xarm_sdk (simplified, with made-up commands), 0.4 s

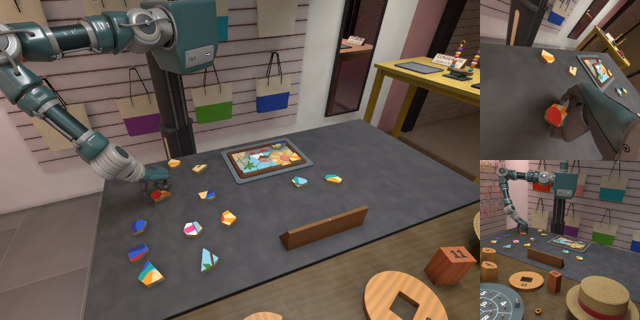R 208 -323 19, 0 0 -100, -4 100 0, 32, tips 15 15 124, 15 79 126, 6 43 74, -10 41 66, -22 39 60. Base. Camera 807 -600 562, -53 62 -58, 77 64 -3
arm.set_servo_cartesian([207.6, -323.2, 18.6, -179.9, -0.2, -177.5])
arm.set_gripper_position(281)
arm.move_thumb(14.8, 14.5, 124.2)
arm.move_index(14.8, 79.2, 125.7)
arm.move_middle(6.5, 43.4, 73.8)
arm.move_ring(-9.9, 40.6, 65.8)
arm.move_little(-21.7, 38.8, 59.6)
base.move(0.0, 0.0, 0.0)

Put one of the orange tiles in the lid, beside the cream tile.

arm.set_servo_cartesian([207.3, -323.2, 17.3, -179.9, -0.2, -177.5])
arm.set_gripper_position(117)
arm.move_thumb(14.9, 18.3, 124.3)
arm.move_index(14.7, 72.2, 124.7)
arm.move_middle(6.5, 43.4, 73.9)
arm.move_ring(-9.9, 40.7, 65.2)
arm.move_little(-21.5, 38.8, 59.6)
base.move(-0.2, 0.1, 0.0)
